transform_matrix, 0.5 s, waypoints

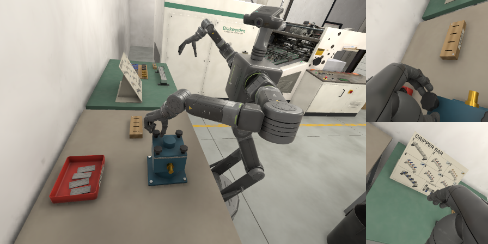R 331 -384 366, 0 0 -100, 100 0 0, 96, tips 15 -12 123, 21 106 124, 4 106 125, -13 107 122, -28 104 102. L 441 339 183, 0 0 -100, -84 55 0, 36, tips 15 -21 124, 24 -72 125, 6 -72 125, -10 -41 66, -21 -39 59. Base. Camera 373 945 641, -5 -84 -54, -99 -2 13
right matrix: 0.000 1.000 -0.001 0.331 1.000 0.000 -0.001 -0.384 -0.001 -0.001 -1.000 0.366; gripper: 0.096; thumb: 0.015 -0.012 0.123; index: 0.021 0.106 0.124; middle: 0.004 0.106 0.125; ring: -0.013 0.107 0.122; little: -0.028 0.104 0.102
left matrix: -0.547 -0.837 0.005 0.441 -0.837 0.547 0.001 0.339 -0.004 -0.003 -1.000 0.183; gripper: 0.036; thumb: 0.015 -0.021 0.124; index: 0.024 -0.072 0.125; middle: 0.006 -0.072 0.125; ring: -0.010 -0.041 0.066; little: -0.021 -0.039 0.059
base: 0.000 0.000 0.000

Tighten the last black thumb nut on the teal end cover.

right matrix: 0.000 1.000 -0.002 0.331 1.000 0.000 0.000 -0.385 0.000 -0.002 -1.000 0.366
left matrix: 0.215 -0.977 0.001 0.442 -0.977 -0.215 0.001 0.340 -0.001 -0.001 -1.000 0.184; index: 0.024 -0.073 0.125; ring: -0.010 -0.040 0.065
